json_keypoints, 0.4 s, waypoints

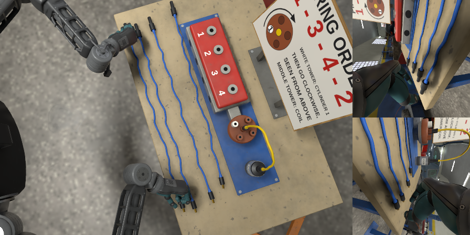R 513 -368 909, -3 -78 -62, 100 -3 -1, 16, tips 15 25 124, 15 69 126, 6 44 74, -10 41 66. L 514 317 910, 1 76 -65, -100 2 1, 19, tips 15 -23 124, 15 -70 126, 7 -43 74, -10 -40 66. Base. Camera 541 -216 1956, 5 14 -99, 95 -32 0
{"right": {"points": [516.8, -273.8, 983.3, 495.4, -367.3, 909.0, 531.4, -368.3, 908.7], "thumb": [15.3, 25.1, 124.0], "index": [15.4, 68.5, 125.5], "middle": [6.3, 43.9, 74.1], "ring": [-10.2, 40.6, 66.0]}, "left": {"points": [512.6, 225.6, 987.6, 494.0, 317.5, 910.2, 533.1, 316.8, 909.9], "thumb": [15.1, -22.9, 124.4], "index": [15.1, -70.4, 125.8], "middle": [6.7, -43.4, 73.7], "ring": [-9.9, -40.2, 66.1]}, "base": [0.0, 0.0, 0.000]}

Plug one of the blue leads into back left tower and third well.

{"right": {"points": [511.0, -275.0, 950.9, 492.7, -368.6, 875.9, 528.4, -369.1, 876.3], "thumb": [15.1, 24.3, 123.8], "index": [15.3, 68.2, 125.5], "middle": [6.2, 43.9, 74.0], "ring": [-10.2, 40.3, 65.5]}, "left": {"points": [510.3, 223.8, 951.0, 493.7, 316.1, 873.8, 532.0, 315.2, 874.0], "thumb": [15.4, -22.7, 124.4], "index": [14.9, -70.1, 125.8], "middle": [6.6, -43.5, 73.9], "ring": [-9.9, -40.4, 65.9]}}
